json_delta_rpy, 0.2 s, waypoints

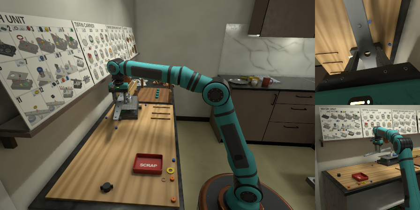R 823 -278 174, 1 -8 -100, 99 10 0, 51. Camera 575 646 579, 1 -91 -42, -100 -2 2

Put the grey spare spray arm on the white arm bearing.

{"arm": {"position": {"x": -7.7, "y": -70.8, "z": 21.3}, "rotation": {"roll": 0.6, "pitch": 0.0, "yaw": 0.5}, "grip": 0.38}}
